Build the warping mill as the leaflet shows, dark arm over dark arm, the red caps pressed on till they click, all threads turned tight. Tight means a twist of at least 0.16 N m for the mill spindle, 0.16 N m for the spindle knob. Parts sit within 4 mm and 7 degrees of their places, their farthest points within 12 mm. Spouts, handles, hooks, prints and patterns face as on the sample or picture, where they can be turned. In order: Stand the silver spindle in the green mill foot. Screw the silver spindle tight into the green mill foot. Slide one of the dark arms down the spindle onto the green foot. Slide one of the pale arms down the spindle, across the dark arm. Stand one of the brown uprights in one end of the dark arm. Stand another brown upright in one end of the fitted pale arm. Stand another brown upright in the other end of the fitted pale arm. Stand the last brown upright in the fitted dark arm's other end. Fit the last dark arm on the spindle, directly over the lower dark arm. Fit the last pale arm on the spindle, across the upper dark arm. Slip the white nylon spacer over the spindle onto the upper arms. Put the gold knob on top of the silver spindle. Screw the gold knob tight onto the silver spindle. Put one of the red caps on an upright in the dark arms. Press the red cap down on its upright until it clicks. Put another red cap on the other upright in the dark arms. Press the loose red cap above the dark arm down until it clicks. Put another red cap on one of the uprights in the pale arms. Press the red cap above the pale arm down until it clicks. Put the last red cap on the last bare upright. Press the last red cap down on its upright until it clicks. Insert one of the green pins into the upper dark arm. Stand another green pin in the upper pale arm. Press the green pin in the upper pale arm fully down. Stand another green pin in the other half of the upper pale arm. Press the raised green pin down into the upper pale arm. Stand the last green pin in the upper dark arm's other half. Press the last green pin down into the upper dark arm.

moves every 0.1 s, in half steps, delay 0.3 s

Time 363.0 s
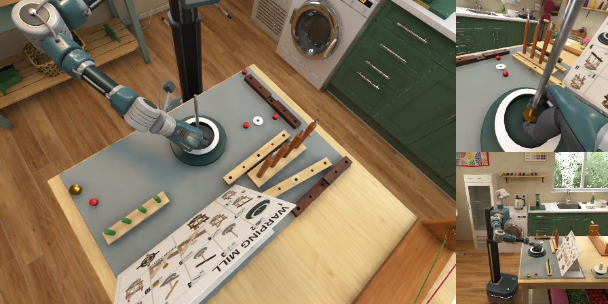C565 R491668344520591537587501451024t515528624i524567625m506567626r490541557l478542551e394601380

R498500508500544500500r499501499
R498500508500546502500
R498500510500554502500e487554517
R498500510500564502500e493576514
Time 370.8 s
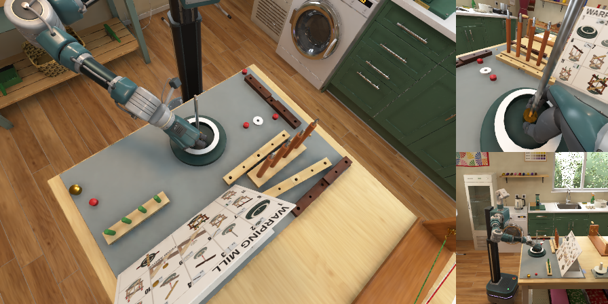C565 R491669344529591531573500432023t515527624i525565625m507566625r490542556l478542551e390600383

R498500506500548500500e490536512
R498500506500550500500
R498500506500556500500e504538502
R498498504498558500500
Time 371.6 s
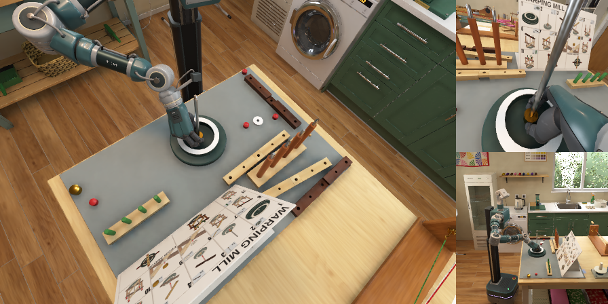C565 R491668345543590504509500400022t510529623i525564625m507568626r490542556l478542551e388609386

Rt513529489i496486495
hold
Rt509519494i498491497m500487495
Rt502505499i500497499m500497499
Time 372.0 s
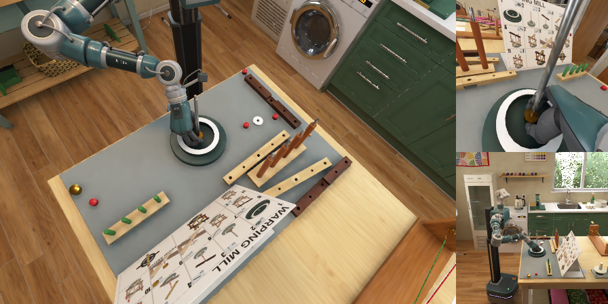C565 R491668345543590496492499400022t509529623i525564625m506568626r490543556l478542551e391612385

Rt500499500i501500500m500501500
Rt500499500i500501500m499501500
Rt500499500i500501500m500502500
R500500502t500499500i500502500m500503500
Rt501494500i500506500m500506500r500499502l500499501
Rt504492500i499508499r500500504l500500503
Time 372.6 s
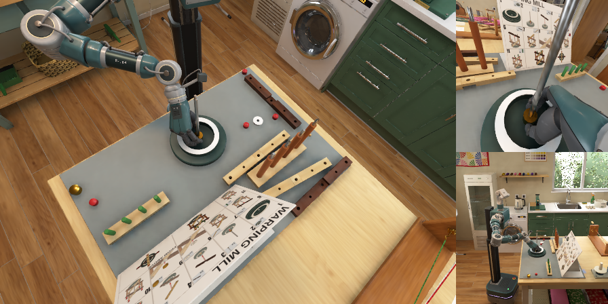C565 R491668344543590495492499400027t509526623i525566625m506569626r490543556l478542551e391612385

Rt505494501i499506500r500499504l500499503
Rt504498501i499503500m500501499r501497504l501498506
R500500502500494502500r500497504l501499503
R500500502500474502500r500499505l500500503
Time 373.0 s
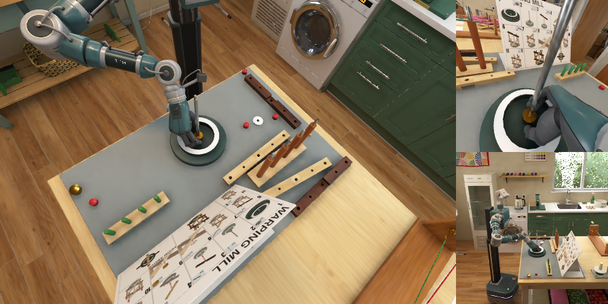C565 R490668344543590496491499400037t511521623i525572625m506574626r490542558l478541552e391612385

R500500500500454502500l500500502
R500500500502442500500r500500502
R502500500502436500500r500500501e484464507
R502500498500438500500
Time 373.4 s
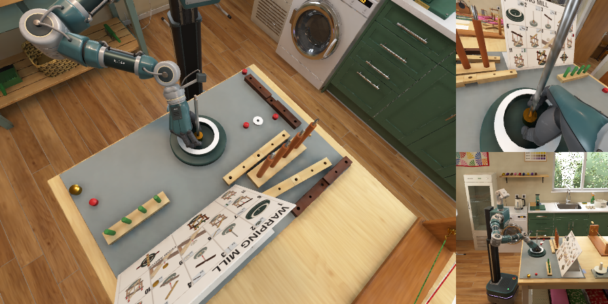C565 R491669344542591499500499400041t514519624i524575625m506575625r490540563l478540557e390611385

R504500498500442500500m501501501l501500501
R504500498500446500500m501501502
R504500500500448500500m501502502
R506500502500448500500
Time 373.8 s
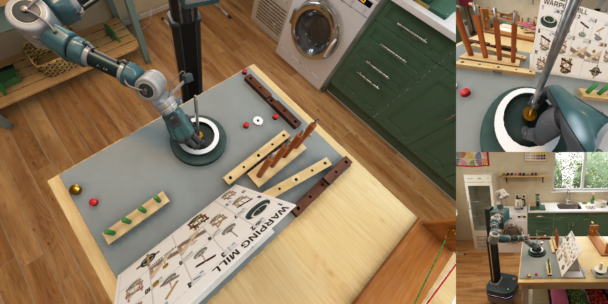C565 R490669344538591518543500410041t514519624i524575625m506574624r490540566l478540559e386604387

R506498504500454500500m500504501
R506500506500472500500
R502500506
Rm500503501
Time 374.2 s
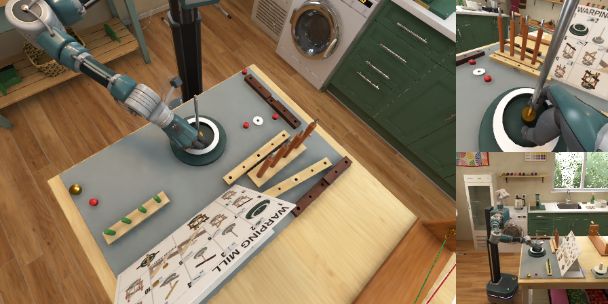C565 R490669343528591531574500433040t514519624i524575625m507573625r490540566l479540559e389603384

hold
Rt501504500i500496500m500496500
Rt501505500i500495500m500495500
R502500504t500505500m500494500
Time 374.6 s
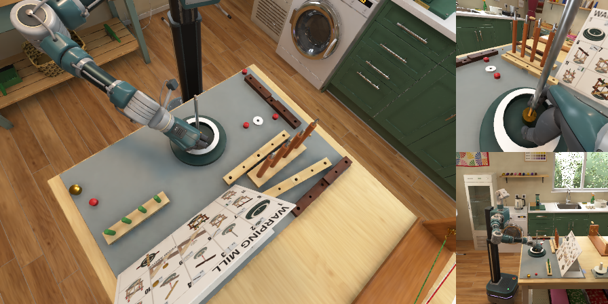C565 R490669344524591534582500442041t514519624i524575625m506575625r490540566l479540560e391605383

Rt500505500i500495500m500494500
Rt500504500i500495500m500494499
Rt500505500m500494499
Rt500499500i499500500m500494500
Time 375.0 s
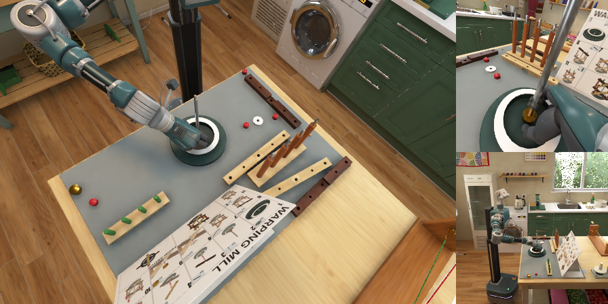C565 R491668344524591534582500442033t515523624i524571625m507572626r490540566l479540560e391605383

Rt501508498i499496499m499496499
Rt502520494i498490497m499491496r500500497l500500498
Rt503531488i498484495m499486493
R500500502500506500500t504532488i498484495m499485494r500500497l501500497
R498500504500526502500i498483495r500500497
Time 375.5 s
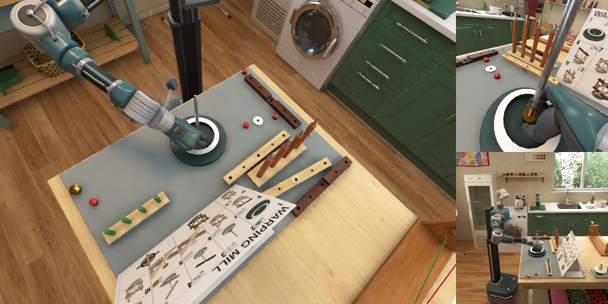C565 R491668344524591534582500442027t515525625i524568625m507567626r490540566l479540560e391605383

R496500504500544502500i498484495l501501498
R496500504500550500500m499485494r500500497l500500498
R494500504500550500500t509530488m499484493l500500498
R494500502500536500500t511530489m499483493r500501497l500500498
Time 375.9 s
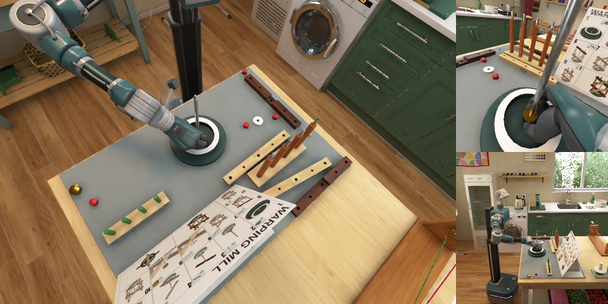C565 R491669344527591532577500436023t513528624i524566625m506567625r490540562l479540556e390604384

R496500500
Rt513528489m499482492r500501498l500501498
hold
Rt513524492i496487496m499485494r500501499
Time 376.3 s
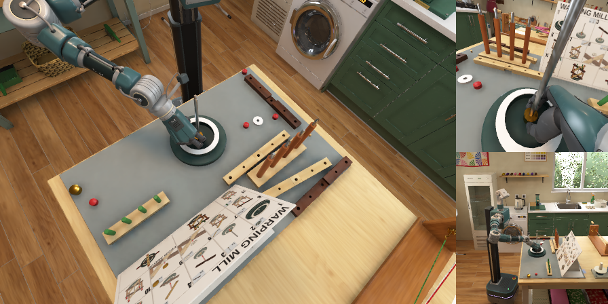C565 R491669345536591522553500415022t508530623i525565625m506568625r490540559l479540554e387603386

Rt505510497i498495498m500494498
Rt499500500i500501500m500501500r500500501l500499501
Rt500499500m500502500
Rt500499500i500501500m500502500
Rt500498500i500501500m500503501
Rt500495500i500503500m500505501
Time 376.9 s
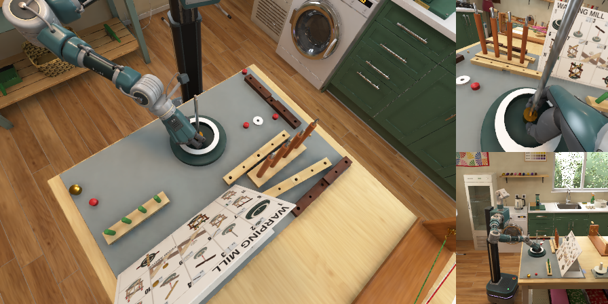C565 R490669344536591522552500415024t508528623i526567625m506568625r490541558l478540553e387603386

Rt503488501i499510500m500512501r500499503l501500503
Rt505490501i499511499m500514500r500498503l501499504
Rt505494501i498506500m500513500r500499505l500500503
Ri498501500m500509500r500500504l500500503
Rt502499500i499498500m500505500l500500502
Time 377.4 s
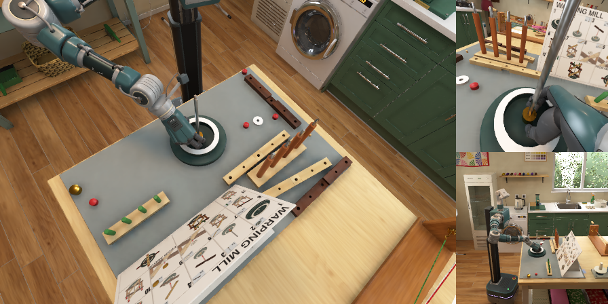C565 R490669344536591522552500414034t509523623i526572626m506572625r490541559l478540554e387603386

Rm500504500
Rr500500502l500500501
Rm500503500
Rm500502501
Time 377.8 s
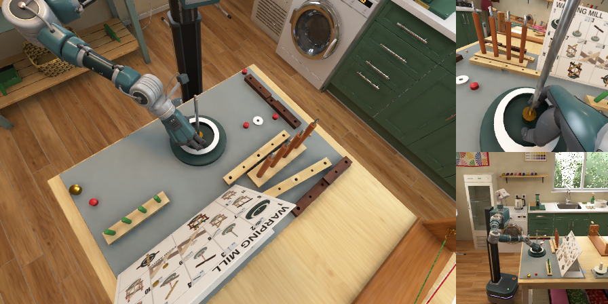C565 R490669344536591522552500414048t514516624i524578625m506582625r490540564l478539558e387603386

hold
Rm500501501
R502490502
R502478504m500501501
R502464504
R502454504m500497499
R502456502m500495499
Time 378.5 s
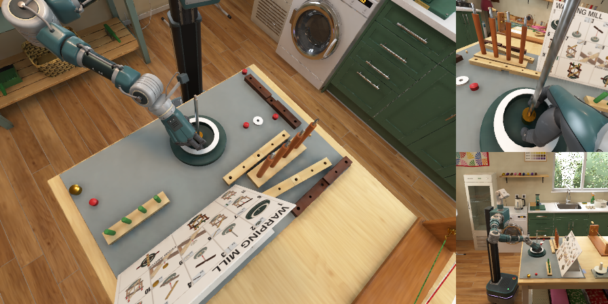C565 R490667344536591522552500414049t515516624i524577625m506582626r490540566l478540559e386602386

R502468504
R502482504
hold
hold
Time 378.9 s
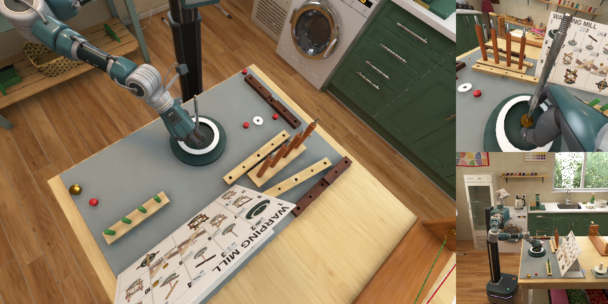C565 R490659344536591522552500414047t515516624i524577625m506579625r490540566l478540559e385600387

hold
Ri500501500
Rt500495501i499507502m500503501r500500503l501499501
Rt500485502i499517502m499512502r499497518l501497511
Rt500477500i498520500m498521501r497518545l500505534
Rt501478498i498518498m498524499r496552552l495535547
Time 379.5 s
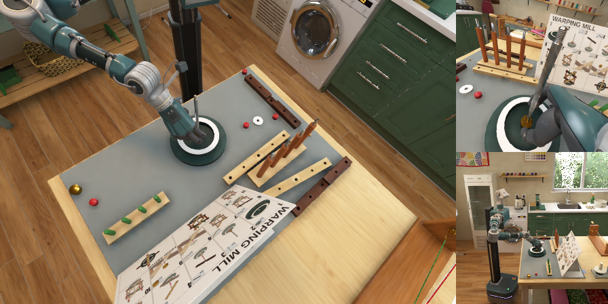C565 R490657344536591522552500414046t515516624i524577625m506578625r490540566l478540559e385600387

Ri498513497r498567534l491563532
Ri499507498l493555510
Rt500497499r501520498l498530495
Rm500501500r500507498l500512494
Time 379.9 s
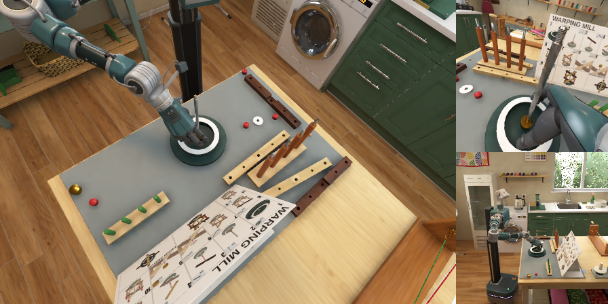C565 R490657344536591522552500414089t515494625i522599626m505598627r488556612l478545595e385600387

R500492502t500508501i500496501m500496500r500498499l501495502
R500474502t500514501i500490501m500490500r500492500l501490504
R502450504t500516501i500488501m500488500r500488500l500489504
R502424504t500513500i500488500m500488500r500488500l500490501
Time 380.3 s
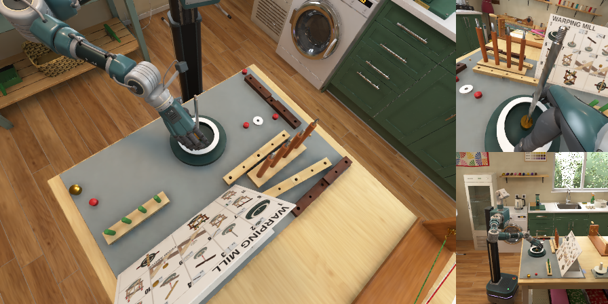C565 R490657344536591522552500414096t515488623i521606624m504606625r488604622l472601604e385600387

R504404504t499513500i500489500m500488500r500489500l499491500
R506394506500498502500t500514500i500489500m500488500r500488500l499492499
R514392509498492502500t500511500i500489500m500488500r500488500l499498499
R527394515498484504500t500503500i500489500m500489500r500489500l500497500
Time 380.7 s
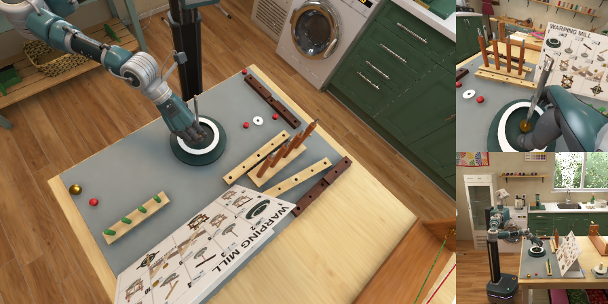C565 R490647344536591521552500414073t515505624i521592626m504593625r488593622l473586610e384597388

R543402522496474506500t500502500i500495500m500495500r500495500e535468471
R563418532494462506500m500499500r500496500e554466460
R580440541492452508500t501518497i500491499m500496499e570470453
R592472550490444508500t500502500i500498500m500498500e584480451
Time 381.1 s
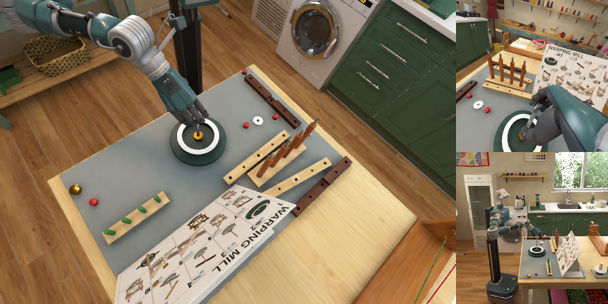C565 R493625345533592523557500417046t515518624i521578626m504578625r488578622l472579609e387592386

R598498554488440508500
R596520554486440507500
R594534552486442505500
R590544553486442503500e593516470
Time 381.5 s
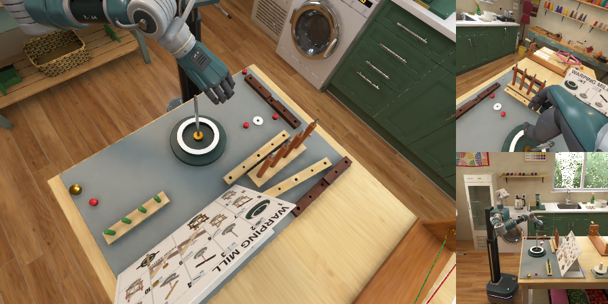C565 R509612353519595526581500442030t516527623i521571625m504574625r488575622l472577609e402585376

R588550551486444501500t500499500e595520476
R588552551486446501500e595526482
R586552551486446499500e602532488
R586552551486444497500e602534494
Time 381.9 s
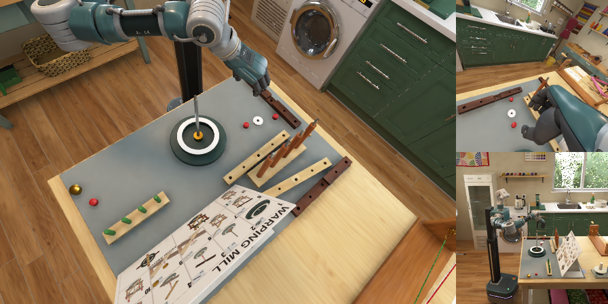C565 R529618364504598522599500483039t515520624i521574626m504574625r488575622l472577609e423587367

R584554551488446496500e600532502
R578562547488448494500
R570570541490454494500
R559580536492462494500
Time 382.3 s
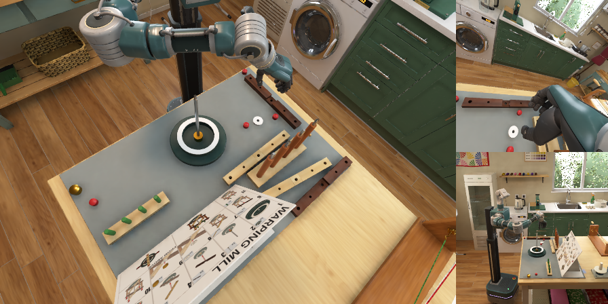C565 R547630374497599512597500524040t515519624i521574626m504574625r488575622l472577609e445593365

R545592528492470494500
R529596519494480496500e535552519
R514588511498490498500e521540513
R506566508e508534510
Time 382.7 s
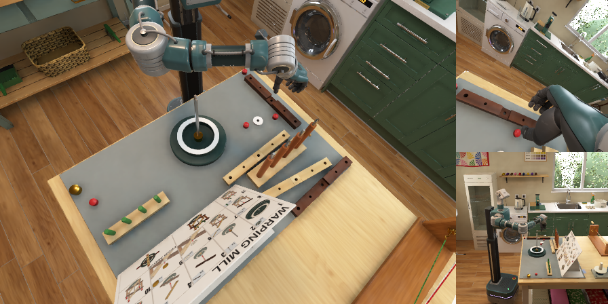C565 R563645382498600504583500556040t515519624i521574626m504574625r488575622l472577609e464602367

R500542504
R500516502
hold
hold
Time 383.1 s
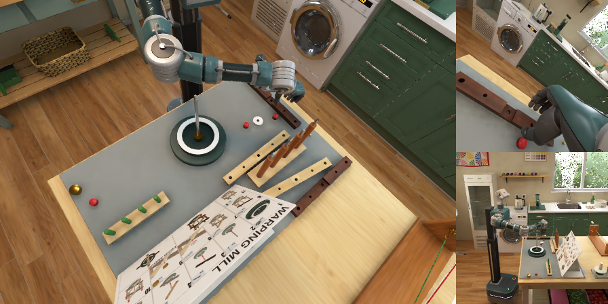C565 R567664385499600501577500564040t515519624i521574626m504574625r488575622l472577609e469612371

R500510504498498498500
R498522504
R498524502
R498520502
